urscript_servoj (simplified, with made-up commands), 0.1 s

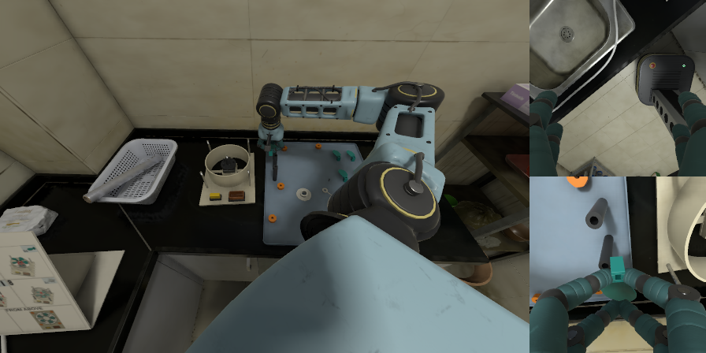R joints 102 88 -110 113 70 -81 -5, 428 -457 140, 16 -25 -96, 83 55 -1, 6, tips 18 -11 129, 19 12 130, -19 6 131, -19 -3 131. L joints 91 114 -54 135 -62 115 -62, 231 391 330, 0 0 -100, 0 -100 0, 112, tips 19 66 131, 19 -66 131, -19 -66 131, -19 66 131. Torso joints 670. Base. Head -48 51. Camera 102 -57 599, 42 -46 -78, -74 -67 0
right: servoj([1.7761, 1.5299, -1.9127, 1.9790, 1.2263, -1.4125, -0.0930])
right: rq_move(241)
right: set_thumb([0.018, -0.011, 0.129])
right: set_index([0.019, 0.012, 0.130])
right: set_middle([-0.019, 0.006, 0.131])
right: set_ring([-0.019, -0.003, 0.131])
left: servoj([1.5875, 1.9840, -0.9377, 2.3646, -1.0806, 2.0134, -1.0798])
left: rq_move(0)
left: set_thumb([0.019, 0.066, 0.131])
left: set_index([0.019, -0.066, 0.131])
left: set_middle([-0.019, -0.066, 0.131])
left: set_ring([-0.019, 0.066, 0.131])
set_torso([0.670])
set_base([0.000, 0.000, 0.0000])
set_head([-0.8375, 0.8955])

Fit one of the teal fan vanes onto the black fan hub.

right: servoj([1.8077, 1.2322, -1.9583, 1.7770, 1.3082, -1.3907, 0.0301])
right: rq_move(255)
right: set_thumb([0.018, 0.010, 0.118])
right: set_index([0.019, -0.022, 0.109])
right: set_middle([-0.019, -0.027, 0.106])
right: set_ring([-0.019, 0.030, 0.105])
left: servoj([1.5870, 1.9842, -0.9385, 2.3637, -1.0803, 2.0134, -1.0805])
set_base([0.000, 0.000, 0.0004])
